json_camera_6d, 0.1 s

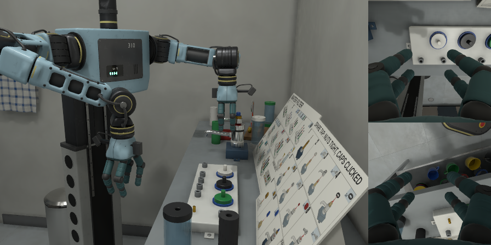R -155 164 840, 0 97 25, 41 -22 89, 50, tips 18 -33 131, 19 33 131, -19 33 131, -19 -33 131. L 143 8 1069, 3 97 23, -16 24 -96, 50, tips 18 33 131, 19 -33 131, -19 -33 131, -19 33 131. Base. Camera 464, 0 -97 -24
{"right": {"position": [-0.155, 0.164, 0.840], "rotation": [-0.914, -0.103, 0.393, 0.406, -0.223, 0.886], "gripper": 0.050, "thumb": [0.018, -0.033, 0.131], "index": [0.019, 0.033, 0.131], "middle": [-0.019, 0.033, 0.131], "ring": [-0.019, -0.033, 0.131]}, "left": {"position": [0.143, 0.008, 1.069], "rotation": [0.988, 0.010, -0.157, -0.155, 0.235, -0.960], "gripper": 0.050, "thumb": [0.018, 0.033, 0.131], "index": [0.019, -0.033, 0.131], "middle": [-0.019, -0.033, 0.131], "ring": [-0.019, 0.033, 0.131]}, "base": [0.000, 0.000, 0.000]}

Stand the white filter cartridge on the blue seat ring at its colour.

{"right": {"position": [-0.155, 0.164, 0.840], "rotation": [-0.914, -0.104, 0.392, 0.406, -0.222, 0.887], "gripper": 0.051, "thumb": [0.018, -0.033, 0.131], "index": [0.019, 0.034, 0.131], "middle": [-0.019, 0.033, 0.131], "ring": [-0.019, -0.033, 0.131]}, "left": {"position": [0.151, -0.025, 1.127], "rotation": [0.988, 0.023, -0.154, -0.155, 0.245, -0.957], "gripper": 0.050, "thumb": [0.018, 0.033, 0.131], "index": [0.019, -0.033, 0.131], "middle": [-0.019, -0.033, 0.131], "ring": [-0.019, 0.033, 0.131]}, "base": [0.000, 0.000, 0.000]}
